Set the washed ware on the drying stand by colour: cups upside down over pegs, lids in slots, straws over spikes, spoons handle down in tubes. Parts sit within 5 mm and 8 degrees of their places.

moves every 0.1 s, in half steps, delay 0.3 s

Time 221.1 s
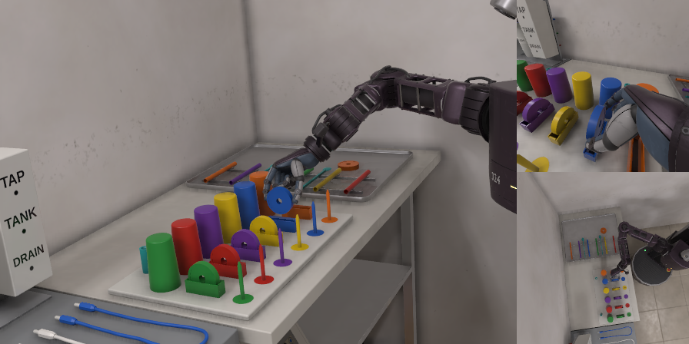C518 R501619587471579445412500547036t511506605i512571605m505538553r492536547l482535543e573579655

R502522496498504501500
R500524497t501512499
R500524497
R502524499
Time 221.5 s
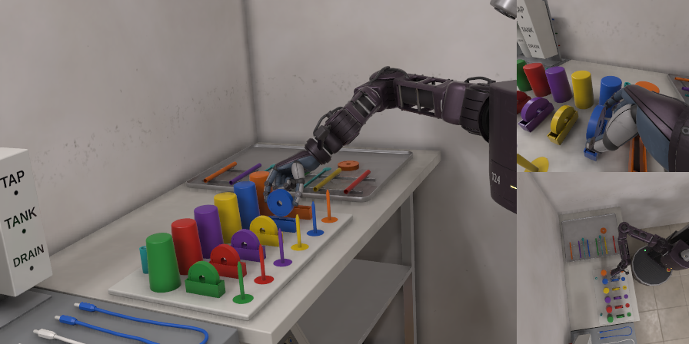C518 R501621587469578446413499549036t511506605i512571605m505538553r492536547l482535543e572580655

R502522499
R502520499
hold
hold
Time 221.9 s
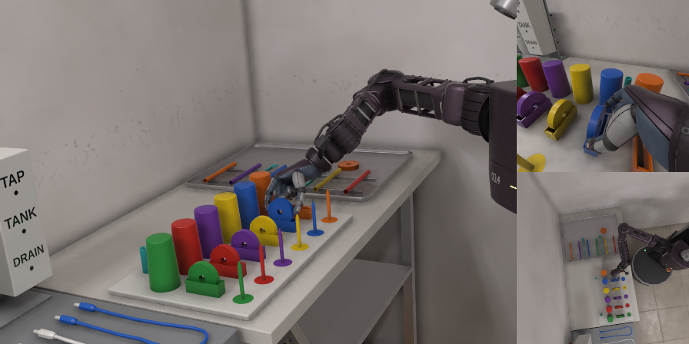C518 R501627587469578446413500549036t511506604i512571605m505538553r492536547l482535543e571581655

hold
R499500498t502509500i501491500
R499500498500498500500t500503500i500497500
Rt500499500i500501500
R503496500t499497500i500503500
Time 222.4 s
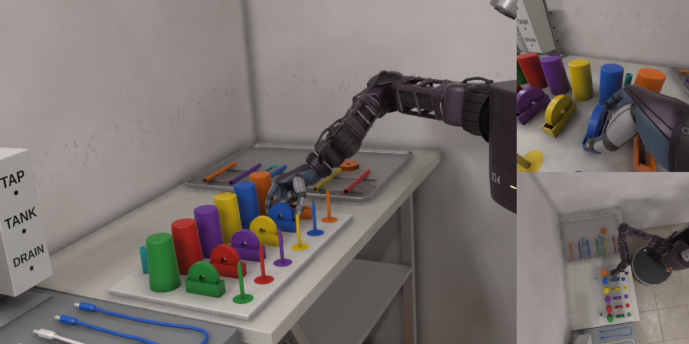C518 R501628587469578446413500549036t512506604i512571605m505538553r492536547l482535543e571582655

R506478505503502500500t500495500i500505500
R508458511t500491500i500510500m500499504r500499504l500499503
R511432514508502501500t501493500i500507500m500500505r500499503
R513414520516502501500t501497500m500500505r500498506l501498505
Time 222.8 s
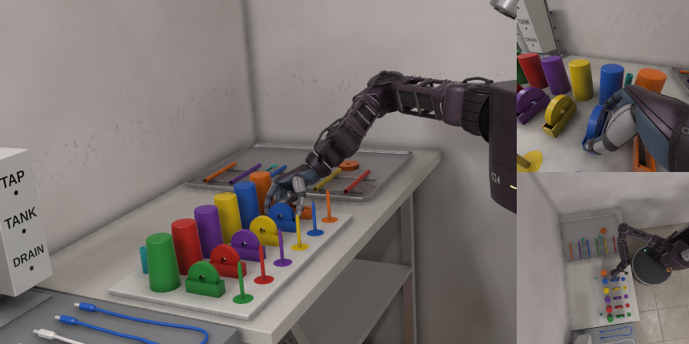C518 R501627587469578446413500549041t511503605i512575605m505538553r492536547l482535543e572582655

R521422539527500500500m500500505r500500503l500500503
R532444561534498499500m500499504r500500503l500500502
R541472579539496499500r500500502l500500501
R546492588539496499500l500500501
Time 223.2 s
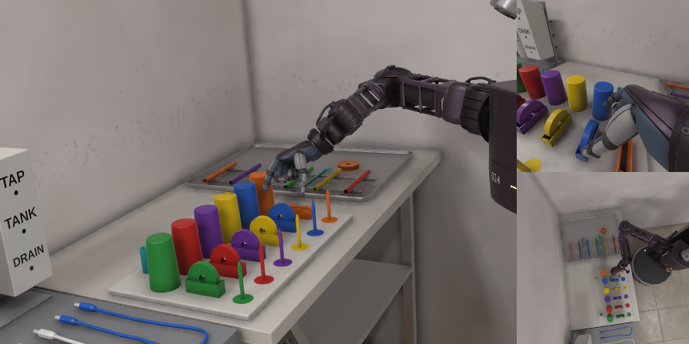C518 R504613592468583454413494549050t512497605i512582605m505537559r492534553l482533547e576579657

R545508591539494496500m500500501l500500501
R545516594539494496500r500500501l500500501e583536518
R545518594539494496500e584542512
R545518594538494494500e583536508
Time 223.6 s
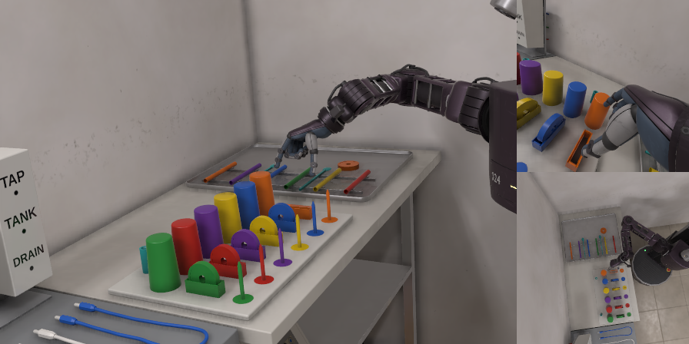C518 R512610610470593477412483544050t512497605i512582605m505536562r492534554l482534549e590583662

R545518591538492491500e582516504
R545520591539492489500e584496502
R541518589539492489500
R541520589539494486500
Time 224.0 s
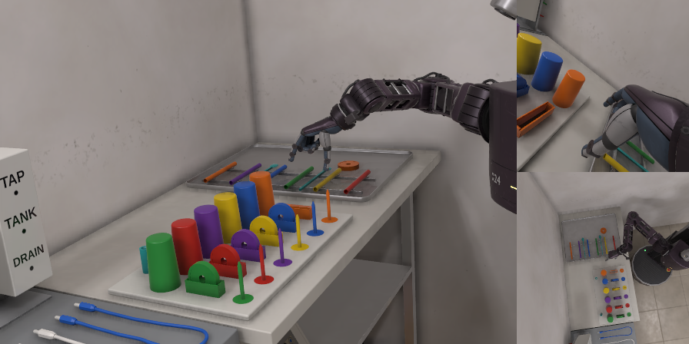C518 R520613628474596497410476535050t512497605i512582605m505537562r492534555l482533549e602588664

R540520587538494484500
R540520587537494483500
R539522583535494484500
R539524583535496484500
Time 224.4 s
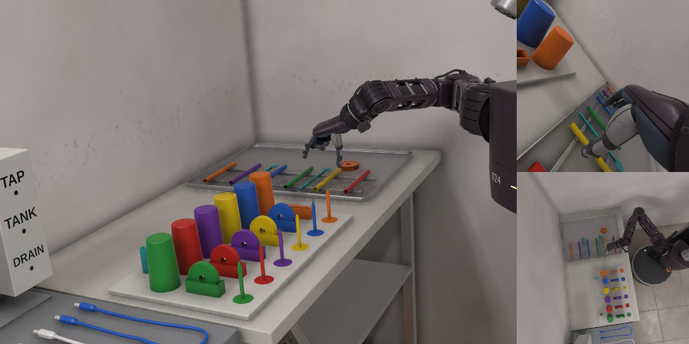C518 R530618649483595525405477523050t512497605i512582605m505537562r492534555l482533549e620587663

R537526580536496481500e534490492
R536526578536498481500e527492493
R534528577536498481500
R536528575535498479500
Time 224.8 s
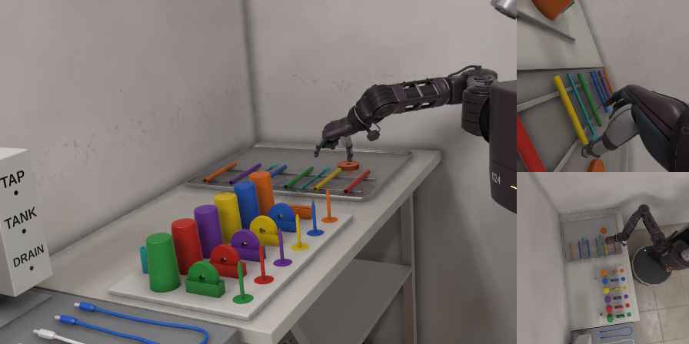C518 R538622667492588547402484515050t512497605i512582605m505537562r492534555l482533549e629585662

R531528569533498481500
R528526561530500483500
R520520547522502486500
R514514532516500491500e501504502
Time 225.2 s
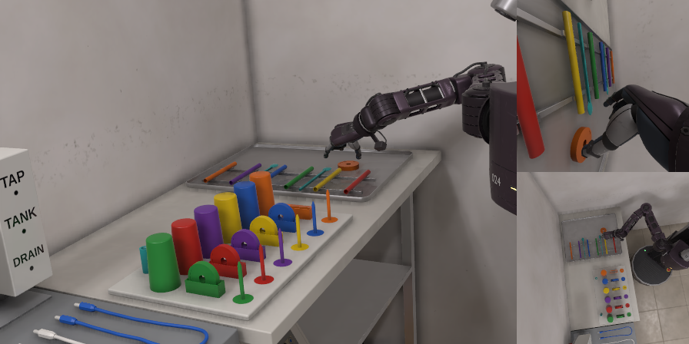C518 R545627681501577564401493511050t512497605i512582605m505537562r492534555l482533549e633583661

R506508515e500510497
hold
hold
hold
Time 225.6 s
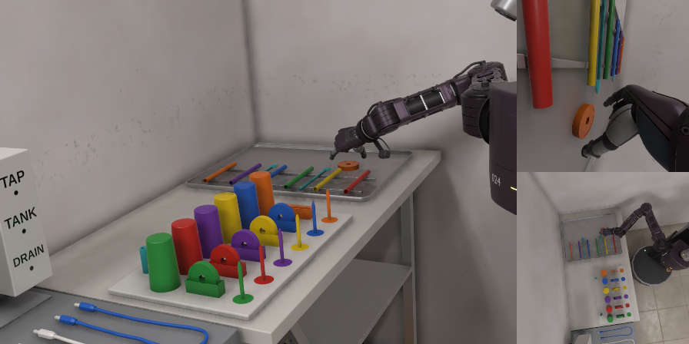C518 R549631691507566574400500510050t512497605i512582605m505537562r492534555l482533549e634583660

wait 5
R498510497502500499500t500504500i500495500l501499501
R496522495
R498526497t500504500i500496500
R499522498t500504500i500496500
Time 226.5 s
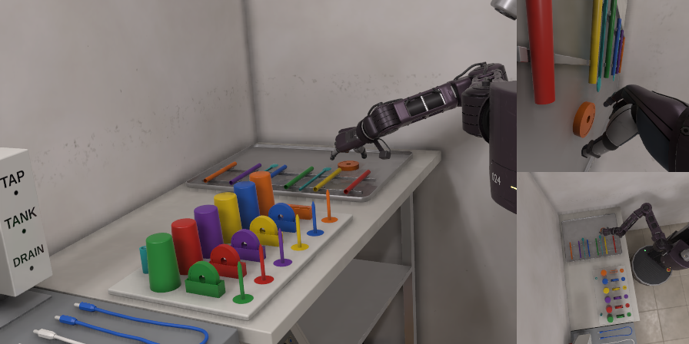C518 R549631691507566575400500510048t512498605i512580605m505537562r492534555l482533550e633583660

R499514498t500504500i500496500
Rt500504500i500496500
R498502497t500503500i500496500
Rt500503500i500496500
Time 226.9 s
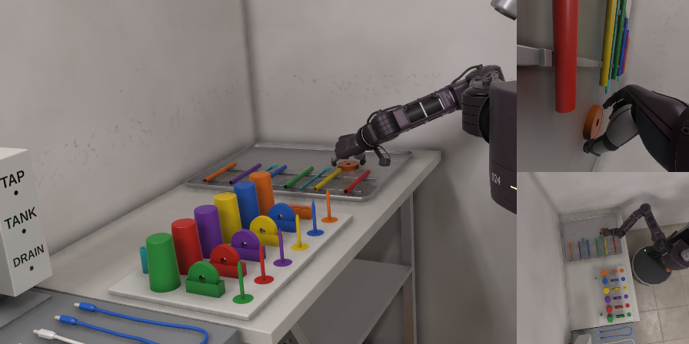C518 R549636691507566575401500510041t512503605i512575605m505537562r492534555l482533550e632584661

Rt500501500i500497500
Rt501506500i501493500m500500498r500500499l500501499
Rt501511500i501489500m500500497r500500497l500500498
Rt501512500i501489500
Rt501513499i501488499m500500497l501500498
R498490494497502500500r500500498l501500498
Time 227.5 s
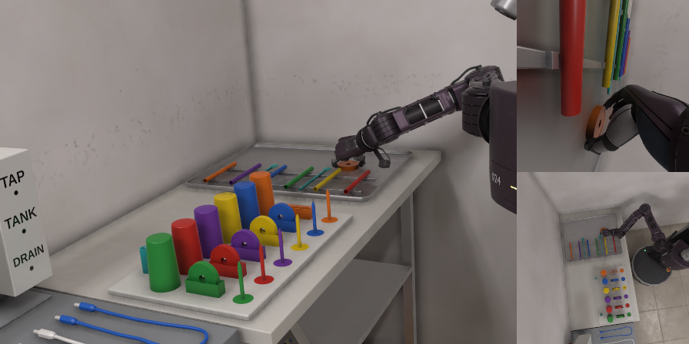C518 R548636691507566575400500510036t512505605i513571605m505537561r492534555l482533550e632585661

R494472485493502500500m500500497r500500498
R485460469485504504500r500500498l500500498
R477456452476506508500
R472460439468506511500m500500498r500500498l500500498
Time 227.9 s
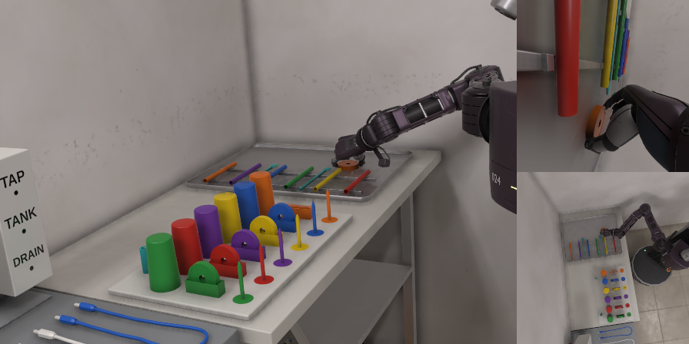C518 R548635690508567574401500511035t513506604i513571605m505537558r492534552l483533547e632585661

R470460433464508512500
R468464429461508511500
R466468428461508511500m500501498r500501498l500501499e470510507
R465474426462508513500e470514507
